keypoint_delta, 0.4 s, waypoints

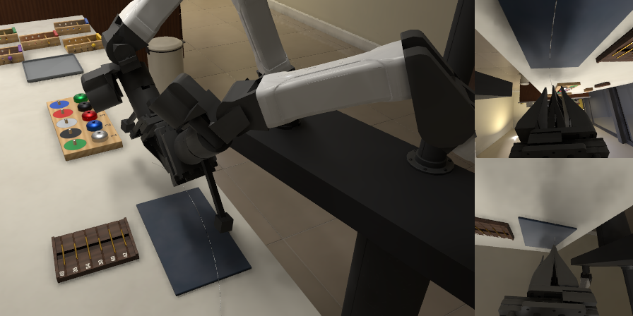R -137 482 702, 43 71 -56, 80 -1 60, 0. L -101 469 642, -44 63 64, -83 0 -56, 26. Camera 545, 0 55 84, 100 0 0

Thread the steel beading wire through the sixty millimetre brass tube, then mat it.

L497515504503502501503501501
